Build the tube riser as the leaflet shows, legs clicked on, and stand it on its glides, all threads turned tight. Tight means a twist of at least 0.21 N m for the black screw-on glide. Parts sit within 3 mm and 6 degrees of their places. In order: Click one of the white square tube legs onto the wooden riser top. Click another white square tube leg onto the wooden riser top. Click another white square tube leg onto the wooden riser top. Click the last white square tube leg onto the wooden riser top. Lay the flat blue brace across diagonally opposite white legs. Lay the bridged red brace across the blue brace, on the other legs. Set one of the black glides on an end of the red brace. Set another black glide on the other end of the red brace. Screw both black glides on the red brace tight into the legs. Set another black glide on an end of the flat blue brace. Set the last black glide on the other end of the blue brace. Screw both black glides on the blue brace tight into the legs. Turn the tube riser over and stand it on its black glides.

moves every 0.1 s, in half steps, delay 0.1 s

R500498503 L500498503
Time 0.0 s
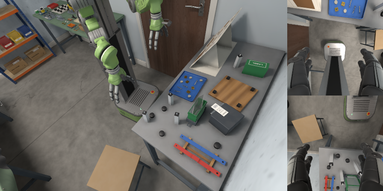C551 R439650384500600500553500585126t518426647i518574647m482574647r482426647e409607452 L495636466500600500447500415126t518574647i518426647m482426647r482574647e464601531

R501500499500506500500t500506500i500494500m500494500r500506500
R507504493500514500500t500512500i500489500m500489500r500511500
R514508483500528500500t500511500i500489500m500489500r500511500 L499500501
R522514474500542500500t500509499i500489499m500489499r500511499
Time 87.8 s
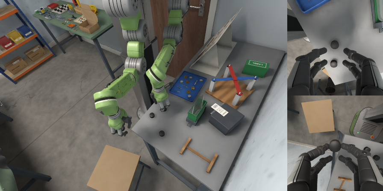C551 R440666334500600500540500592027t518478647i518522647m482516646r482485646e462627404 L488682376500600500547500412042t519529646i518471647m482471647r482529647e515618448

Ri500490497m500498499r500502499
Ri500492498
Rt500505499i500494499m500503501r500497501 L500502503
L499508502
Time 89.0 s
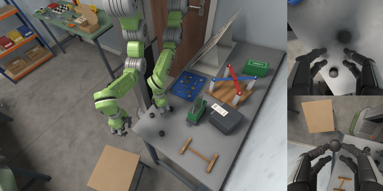C551 R440666334500600500540500592027t518478647i518522647m482519646r482483646e462627404 L488696376500600500547500412042t519529646i518471647m482471647r482529647e514620447

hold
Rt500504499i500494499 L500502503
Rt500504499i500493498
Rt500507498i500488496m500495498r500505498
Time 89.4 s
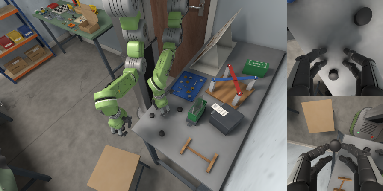C551 R440666334500600500540500592027t518479647i518522648m482517646r482484646e462627404 L488697376500600500547500412042t519529646i518471647m482471647r482529647e514620447

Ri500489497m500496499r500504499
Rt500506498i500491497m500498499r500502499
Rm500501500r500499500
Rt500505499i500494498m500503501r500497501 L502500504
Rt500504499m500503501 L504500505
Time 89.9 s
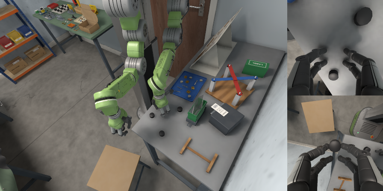C551 R440666334500600500540500592027t518478647i518522647m482515645r482486645e462627404 L488697376500600500547500412042t519529646i518471647m482471647r482529647e514620447

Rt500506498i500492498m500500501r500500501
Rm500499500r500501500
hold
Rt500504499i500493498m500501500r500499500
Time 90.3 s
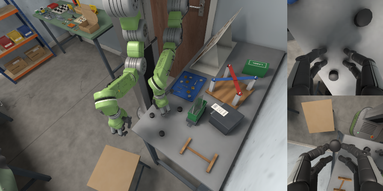C551 R440666334500600500540500592027t518479647i518522647m482516646r482486645e462627404 L488697376500600500547500412042t519529646i518471647m482471647r482529647e515621447

Ri500494498m500502500r500498500 L500492503
Rt500503499 L500484503
L500470500
Rt500506499i500491498m500498500r500502500 L503462502500502500500
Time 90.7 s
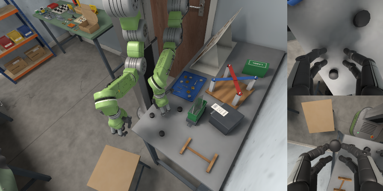C551 R440666334500600500540500592027t518478647i518522647m482517646r482484645e462627404 L488695376500600500547500412042t519529646i518471647m482471647r482529647e515621448

Rt500510497i500487496m500493498r500507498 L516454501500512500500
Rt500513496i500482494m500488496r500512496 L532452500500522500500
Rt500511496i500485495m500493497r500507497 L554460499500534500500
Rt500508498i500488497m500500499r500500499 L569470499500546500500
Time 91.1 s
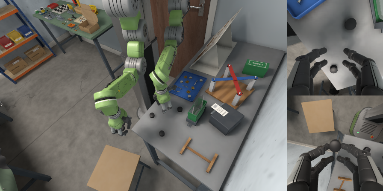C551 R440666334500600500540500592026t518479647i518521647m482508643r482493643e462627404 L494685376500600500534500406042t519529646i518471647m482471647r482529647e518620450

Rt500506498i500490497m500505502r500495502 L577480498500550500500
Rt500505499i500492498m500507503r500493503 L573488497501548498500
Rt500504498i500493498m500506502r500494502 L556494497501536498500
Ri500494498m500505501r500495501 L536496501501526498500
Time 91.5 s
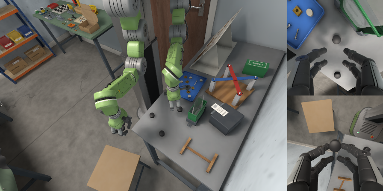C551 R441666334500600500540500592027t518479647i518522647m482514645r482488645e462627404 L508683375500600500505500400042t519529646i518471647m482471647r482529647e522619451

Rt500504499m500503501r500497501 L519496501
Rt500505498i500493498m500501500r500499500
Rt500509497i500487496m500494498r500505498 L500498503500500500500
Rt500513496i500482494m500488496r500512496
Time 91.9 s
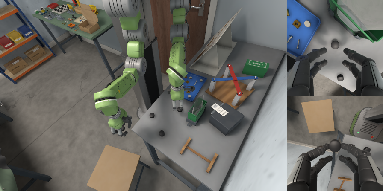C551 R440666334500600500540500592027t518479647i518522647m482516645r482485645e462627404 L511682375500600500497500400042t519529646i518471647m482471647r482529647e524619451

Rt500515495i500479492m500487495r500513495
Rt500513496i500480493m500492497r500509497 L500500503
Rt500510497i500485495m500501500r500499500 L500504503
Rt500507498i500488497m500504502r500496502 L499512502
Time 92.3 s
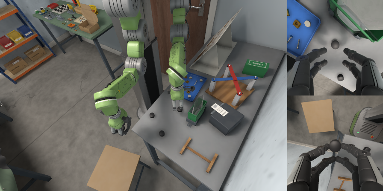C551 R440666334500600500540500592026t518479647i518521647m482507642r482494642e462627404 L511683375500600500497500400042t519529646i518471647m482471647r482529647e524619451

Rt500506498i500490497m500506502r500494502 L499522502
Rt500505499i500492498m500507503r500493503 L499532502
Ri500493498m500506502r500494502 L499542504
Rt500504499m500505502r500495502 L499548504
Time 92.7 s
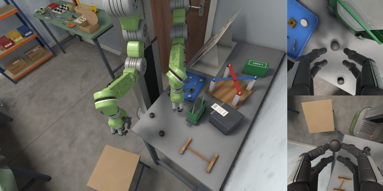C551 R440666334500600500540500592027t518478647i518522647m482514645r482487645e462627404 L511689375500600501497501400042t519529646i518471647m482471647r482529647e524620450

Ri500494499 L499542502
Ri500495499m500503501r500497501 L500534503
Rt500504499 L500522503
L500512503
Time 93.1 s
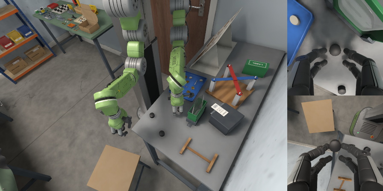C551 R440666334500600500540500592027t518479647i518522647m482517646r482484646e462627404 L511696375500600500497500400042t519529646i518471647m482471647r482529647e523621450

Rt500503499i500495499
hold
Rm500501500r500499500
hold
Lt500498500i500502500m500502500r500498500
Rt500504499i500493498m500499500r500501500 Lt500496500i500505500m500505500r500495500
Rt500506498i500491497m500496499r500504499 Lt500496500
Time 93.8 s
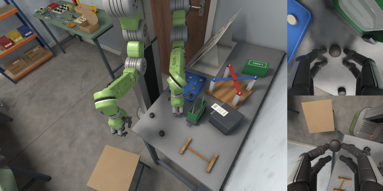C551 R440666334500600500540500592027t518478647i518522648m482519646r482483646e462627404 L511697375500600500497500400038t519527646i518473647m482473647r482528646e523622450

Ri500490497 Lt500496500i500505500m500505500r500495500
Ri500492498 Lt500496500i500505500m500505500r500495500
Rt500505499i500493498m500500499r500500499 Lt500496500i500505500m500505500r500495500
Ri500494498m500502500r500498500 Lt500494498i500509497m500509497r500491497
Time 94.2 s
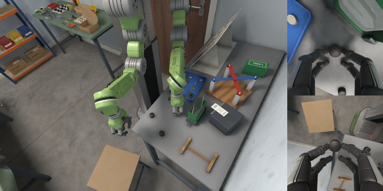C551 R440666334500600500540500592027t518479647i518522647m482515645r482486645e462627404 L511697375500600500497500400029t519523647i518477647m482479647r482522646e523622450

Rt500504499 L500490503t500477490i500534484m500532484r500468485
Ri500495499m500502501r500498501 L500478503500498500500t500463478i500550465m500547466r500453467
Ri500494499 L501462506498488499500t500462477i500551463m500540469r500460469
Rt500506498i500492498m500498500r500502500 L503450510498474499500t499464480i500548468m500530480r500470479
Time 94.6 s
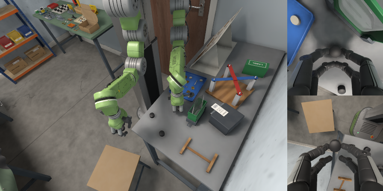C551 R440666334500600500540500592027t518479647i518522647m482517646r482484646e462627404 L511694375500600500498500400024t519520645i518480646m482496639r482505639e524622450

Rt500505499m500498500r500502500 L510440517500458500500t499468484i500544473m500525485r500474484
Rt500504499i500493498m500499500r500501500 L517436524500446500500t499470485i500543475m500524486r500476486
Ri500494498m500501500r500499500 L526440533500436500500t500472487i500540478m500522488r500478487
Rm500502500r500498500 L533446540500428500500t500474489i500537481m500519490r500480489
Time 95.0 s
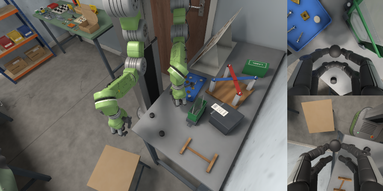C551 R440666334500600500540500592027t518479647i518522647m482516646r482485646e462627404 L514681379500600499535499406024t518520645i518480646m482496640r482505641e525621456

L542452544502424501500t500476490i500535483m500517491r500483491
Rt500503499i500495499 L548458546503424500500t500478491i500532485m500514492r500485492
L553464547503424500500t500480493i500528488m500511495r500488495
L555468546501424498500t500483494i500525490m500508497r500491496
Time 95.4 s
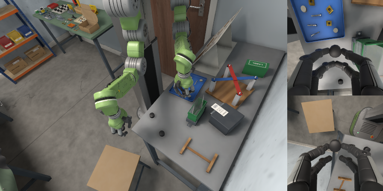C551 R440666334500600500540500592027t518478647i518522647m482518646r482483646e462627404 L524672388500600499578500437025t518521646i518480646m482495641r482506641e528622464

Rt500505498i500492498m500499500r500501500 L559472544500424500500t500485495i500522492m500505498r500494498
Rm500498499r500502499 L562474544500426500500t500487496i500518494m500502499r500497499
Rt500506498i500491497m500497499r500503499 L562476544503426500500t500490497i499515496m500499501r500501501
Rt500508497i500488496m500495498r500505498 L563478542503424500500t500492498i499511497m500496502r500504502
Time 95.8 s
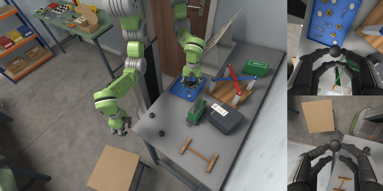C551 R440666334500600500540500592027t518479647i518522647m482517645r482485645e462627404 L536666397500600499599500485026t518521647i518479646m482494642r482507642e531623472

Rt500510497i500485495m500492498r500508498 L567480540501424498500t500494498i499509498m500494502r500506502
Ri500485495m500493498r500507498 L567482540501424498500t500495499i499507498m500493502r500507502
Rm500496499r500504499 L567482540501424498500t500496499i499506499m500493502r500506502
Rt500507498i500488497m500501501r500499501e500502500 L568484538500426500500i499506499e506490516
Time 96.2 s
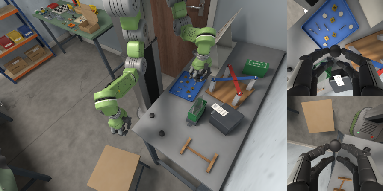C551 R440666334500600500540500592026t518479647i518521647m482510643r482492643e462627404 L548663403500600499595500532027t518522647i518479647m482488644r482513644e532623475

Rt500506498i500491497m500505501r500495501 L568486538500426500500t500494498i499508498m500499500r500501500
Rt500505499i500492498m500506502r500494502 L568486538501426498500t501493498i499510497m500503499r500497499
Rt500504499i500493499m500506502r500494502 L568488538503426500500t501492498i499512497m500504499r500496499
Ri500494499 L570486537500426500500t500491497i499513495m500505498r500495498
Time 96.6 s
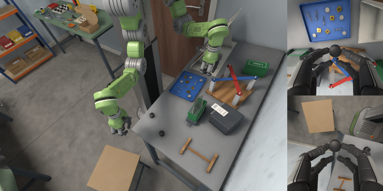C551 R440666334500600500540500592027t518479647i518522647m482514645r482488645e462627404 L562660411500600499566501575027t519521647i518478647m482487644r482514645e533622478

Rm500503501r500497501 L569488534500426500500i499512496m500503499r500497499
Rt500504499i500495498 L568488535501426498500t500493498i499510497m500499500r500501500
Rm500502500r500498500 L570490537501426498500t500494499i499508498m500497502r500504502
Rt500503499 L570490537501426498500t500495499i499507498m500495502r500505502
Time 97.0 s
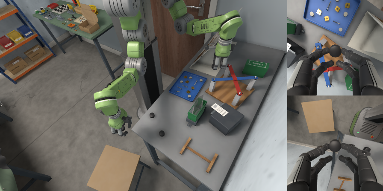C551 R440666334500600500540500592027t518478647i518522647m482517646r482484646e462627404 L576658418500600499518501598026t519521647i518479647m482489643r482511644e536622478

L568494535500426500500t500496499i499506499
Rt500506498i500491498m500497499r500503499 L567496537500426500500i499505499m500496501r500503501
Rt500510497i500486496m500492498r500508498 L564502538501428498500i499505499
Rt500513496i500482494m500488496r500512496 L559508534501434498500t500497499i499505499r500502501
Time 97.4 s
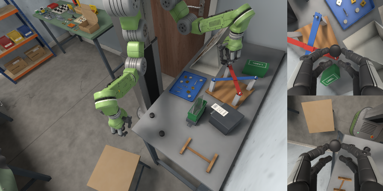C551 R441666334500600500540500592027t518479647i518522647m482517645r482484645e462627404 L590657425499600499466500594027t519522647i518478647m482485645r482516646e540622476

Rt500512496i500483494m500491497r500509497e500492503 L546516528501446498500i499505499r500502500
Rt500509497i500487496m500498499r500502499 L534520521501458498500i499505499
Rt500507498i500490497m500504502r500496502 L517520514500474500500i499505499m500499501
Rt500506498i500491497m500507502r500493502 L507514507498488499500i499505498
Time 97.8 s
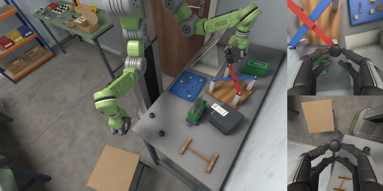C551 R441666334500600500540500592026t518479647i518521647m482509643r482493643e462626404 L600660430500600500434500575028t519522647i518478648m482484646r482517646e544625475

Rt500505498i500493498m500507502r500493502 L500508503t500496499i499506498m500501500r500499500
Rt500504498i500494498 Li499506498
Rt500504499m500504501r500496501 Lt500495498i499507498m500502499r500498499
Rt500505499i500492498m500501501r500499501 Li499506498
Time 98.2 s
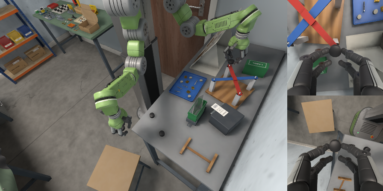C551 R440666334500600500540500592027t518479647i518522647m482516645r482486645e462626404 L600662430500600499432500573027t519522647i518478647m482484646r482517646e544627476

Rt500509497i500487496m500495498r500505498 Lt500496499i499506499
Rt500514495i500481493m500488495r500512495 Lt500494498i499509497m500502499r500498499
R503498502498498499500t500512496i500482494m500490496r500510496 Lt500491497i499514495m500507497r500493498
R515494503498492499500t500510497i500485495m500496499r500504499 L498502503t500489496i499517494m500509496r500491497
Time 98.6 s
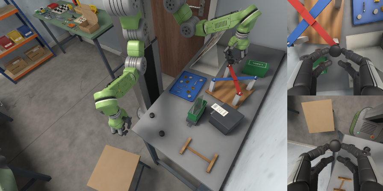C551 R441666334500600500540500592025t518479647i518521647m482510642r482492642e462626404 L600662430500600499432500574027t519521647i518478647m482485645r482515645e544627476

R535492503500482500500t500508498i500488497m500503502r500497502 L499506502i499516495
R557488503500470500500t500506498i500490497m500506502r500494502e509488511 L499510502502500501500t500490497i499514495m500503499r500497499
R578486504500456500500t500505498i500492498m500507502r500493502e510484514 L499514502t500492498i499512497m500498502r500502501
R597484505500444500500t500505499i500493498m500506502r500494502 L499514502t500494498i499509497m500495502r500505502
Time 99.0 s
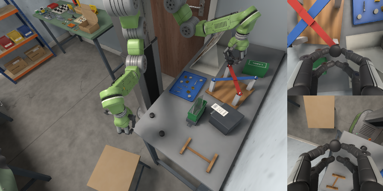C551 R452664334500600500521500598026t518479647i518521647m482512644r482489644e463624407 L600664430500600500432499574026t519521647i518479647m482492642r482508643e544627476

R607484507501438498500t500504499i500494499m500505502r500495502 L499514502i499508498m500494502r500506502
R610482511500434497500t500507498i500490497m500499500r500501500 L499512502t500495499i499507498m500495502r500506502
R610482514500434497500t500509497i500487496m500495498r500505498 L499510502t500496499i499506499m500496502
R611482517500434497500i500488497m500496499r500504499 Lt500493498i499509497m500501500r500500501
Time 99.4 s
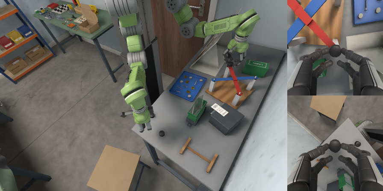C551 R474661336499600500475500597026t518479647i518521647m482514645r482487645e465622409 L600667430500600500432499574027t519522647i518479647m482486645r482514645e543628476

R611482519501434498500t500507498i500490497m500499500r500501500 L500502503i499509498r500498500
R612482522501432498500t500506499i500492498m500503501r500497501 Lt500494498i499508498m500501500r500499500
R610484524500434497500t500505499i500493498m500504501r500496501 Li499507499m500499501r500501500
R611484527500434497500t500504499i500494498m500504501r500496501 Lt500496499i499506499m500497501r500503501
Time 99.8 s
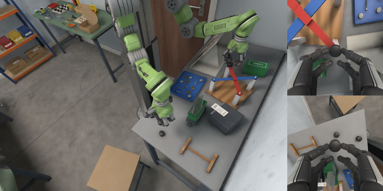C551 R494658339499600500438499579026t518479647i518521647m482514645r482488645e466620407 L600667430500600500432500574027t519522647i518479647m482487645r482513645e543628476

R609484530500434497500m500503501r500497501 Li499505499
R609484533501432498500i500495499m500503501r500497501 Li499505499m500497500r500503500
R611484534500432497500t500504499 Lt500496499i499504499r500502500
R610486535500434497500 Li499504499
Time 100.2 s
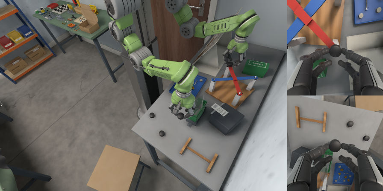C551 R519655346499600500407499536027t518479647i518522647m482518646r482484646e473616403 L600667430500600500432500574027t519522647i518479647m482484646r482517646e543628476

R607488539501434498500t500503499 Lt500493498i499508498m500503499r500497499
R606490540501432498500 Lt500490497i499513496m500508497r500491497
R607492543500434497500 Lt500487496i499517494m500512496r500488496
R605494545500434497500t500504499i500493498m500499500r500501500 Lt500488496i499516495m500508497r500492497
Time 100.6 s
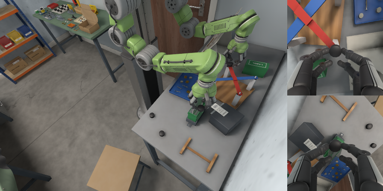C551 R538653353499600500400499496027t518478647i518522648m482518646r482483646e480613400 L600667430500600500432500574026t519522647i518479647m482488644r482512644e543629476

R605496545501432498500t500506498i500491497m500497499r500503499 Lt500490497i499512496m500502500r500499500
R606500548501432498500 L499502502501498498500t500492498i499510498m500496502r500504502
R605504549500434497500i500492498 Lt500494498i499508498m500494502r500506502
R602506550500434497500 Lt500495498i499506498m500494502r500506502
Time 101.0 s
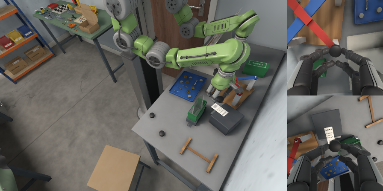C551 R560653363499600500413499451026t518479647i518521647m482516645r482486645e493610397 L600667430500600500432500573026t519522647i518479647m482491644r482510644e543629476

R599512547501434498500 L499500502500500500500i499505499m500495502r500505502
R594518547501438498500 Lt500495499i499504499m500496501r500504501
R582522540501446496500t500505499i500493498m500501501r500499501 Lt500493498i499509498m500501500r500499500
R563524532501456496500 Lt500489497i499513496m500506497r500494497
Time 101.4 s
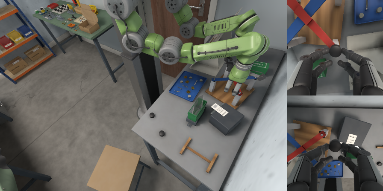C551 R582657373499600500447499415027t518479647i518522647m482516645r482486645e510606398 L600667430500600500432500573027t519522647i518479647m482485645r482515645e543629476

R543524523500468497500r500499500 Li499514496m500508497r500492497
R524518512500482497500t500504498i500494498m500501500r500499500 Li499513496m500505498r500495498
R509512504t500504499m500501500 Lt499491497i499510497m500500501r500500501
Ri500495499m500502500r500498501 Lt499493498i499508498m500496502r500504502
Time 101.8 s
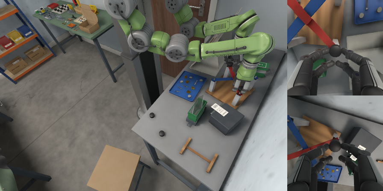C551 R588661376499600500460499408027t518479647i518522647m482517646r482485645e514605398 L600667430500600500432500573026t519521647i518479647m482492643r482509643e543629476

Rt500505499i500493498m500500499r500500501 Lt500494498i499507498m500494502r500505502
Rt500507498i500491497m500497499r500503499 Lt500495499i499506499r500505502
Rt500505498i500492498m500498500r500502499 Li499505499m500496501r500505501
Ri500493498m500500501r500500499 Lt500496499i499504499m500497501
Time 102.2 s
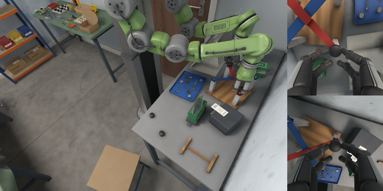C551 R588662376500600500460500408026t518479647i518522647m482516645r482486645e514605398 L600667430500600500432500573027t519522647i518479647m482486645r482514646e543629476

Rt500504499i500494499 Li499504499m500497501r500503500
R497498498m500502500 Li499505499r500501500
Rt500506498i500492498m500499499r500501500 Lt500493498i499508498m500502499r500497499
Rt500505498r500501500 Lt500490497i499512497m500507498r500493498
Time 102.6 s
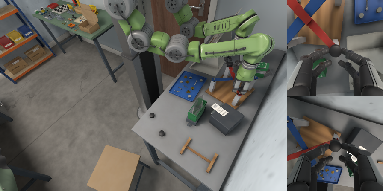C551 R588662376500600500460500408027t518479647i518522647m482517646r482485645e514605398 L600667430500600500432500573027t519522647i518479647m482484646r482516646e543629476

R497500500i500493498m500499500 Li499513496m500508497r500492497
Ri500491498m500499500r500501500 Li499512496m500505498r500495498
Rt500508498i500487496m500495499r500505499 Lt500493498i499508498m500499501r500501501
R499500502t500509497i500485495m500494498r500506498 Lt500494498i499507498m500495502r500505502
